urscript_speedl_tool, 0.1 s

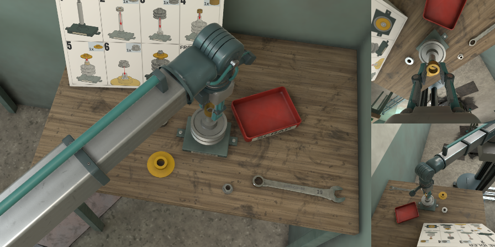R 59 826 425, 0 100 0, 65 0 -76, 29. Base. Camera 1008, 0 91 42, 100 0 0

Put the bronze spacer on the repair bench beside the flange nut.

speedl(in_tool([-0.149, 0.123, 0.083, 0.00, 0.00, 0.00]), a=5)
rq_move(191)
set_base([0.000, 0.000, 0.00])
